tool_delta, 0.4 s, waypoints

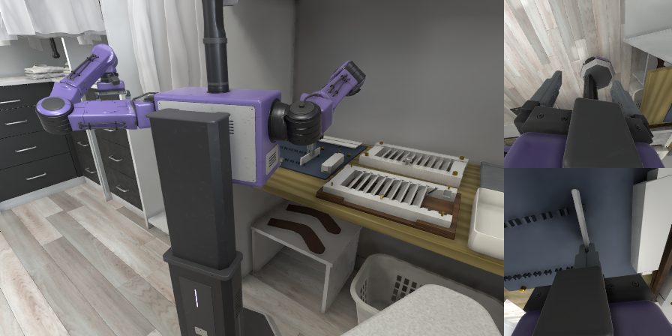R 273 476 1254, 0 100 0, 77 0 -64, 5. L -554 238 1126, 0 100 0, 89 0 46, 94. Base. Camera 528, -1 40 92, 100 2 0

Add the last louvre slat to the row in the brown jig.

R496542450501500499495 L499499500500500501500 B500500500
